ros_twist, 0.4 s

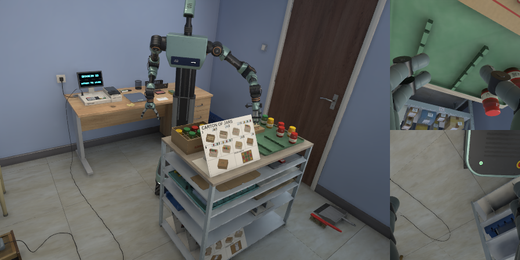R 98 -278 802, 0 1 -100, -9 100 1, 126, tips 0 -75 146, 12 74 147, -12 74 147. L 431 583 1010, 16 26 -95, -87 49 -1, 57, tips 0 37 145, 12 -37 146, -12 -36 147. Base. Camera 2167 117 1751, -90 1 -45, -4 100 9

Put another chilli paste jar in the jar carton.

right_twist: {linear: {x: 0.000, y: 0.000, z: 0.000}, angular: {x: 0.00, y: 0.00, z: 0.00}}
right_gripper: {position: 0.126}
right_thumb: {thumb_x: 0.000, thumb_y: 0.000, thumb_z: 0.000}
right_index: {index_x: 0.000, index_y: 0.000, index_z: 0.000}
right_middle: {middle_x: 0.000, middle_y: 0.000, middle_z: 0.000}
left_twist: {linear: {x: -0.095, y: 0.255, z: 0.000}, angular: {x: 0.06, y: -0.02, z: 1.03}}
left_gripper: {position: 0.057}
left_thumb: {thumb_x: 0.000, thumb_y: 0.000, thumb_z: 0.000}
left_index: {index_x: 0.000, index_y: 0.000, index_z: 0.000}
left_middle: {middle_x: 0.000, middle_y: 0.000, middle_z: 0.000}
cmd_vel: {linear: {x: 0.000, y: 0.000}, angular: {z: 0.000}}
